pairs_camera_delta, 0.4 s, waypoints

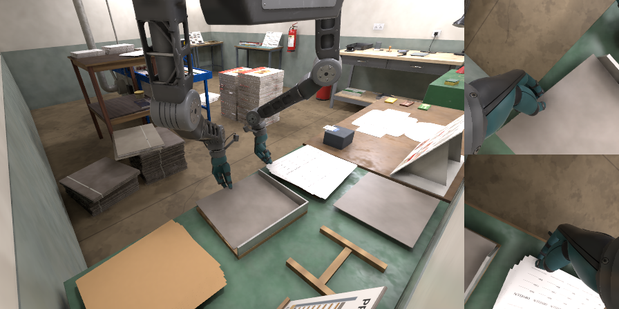R 173 37 1106, 52 81 -28, -23 44 86, 0, tips 15 38 125, 16 54 126, 6 43 74, -10 41 66. L -7 131 963, 40 88 -26, 28 -39 -88, 1, tips 14 -47 122, 22 -63 124, 6 -63 125, -10 -43 56. Base. Camera 1465, -4 -86 -51

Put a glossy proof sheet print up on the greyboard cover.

R: position x=+0 y=-1 z=+0 rotation rx=-0.1 ry=+0.0 rz=+0.0 thumb thumb_x=+0 thumb_y=+9 thumb_z=-1 index index_x=+1 index_y=-7 index_z=-2 middle middle_x=+0 middle_y=+0 middle_z=+0 ring ring_x=+0 ring_y=+0 ring_z=+0 | L: position x=-13 y=-5 z=+16 rotation rx=+6.7 ry=-2.0 rz=+3.0 grip=+48 thumb thumb_x=+1 thumb_y=+29 thumb_z=+2 index index_x=+2 index_y=-22 index_z=+1 middle middle_x=+0 middle_y=-10 middle_z=+0 ring ring_x=+0 ring_y=+2 ring_z=+8 | base forward=+0 left=+0 turn_left=+0.0
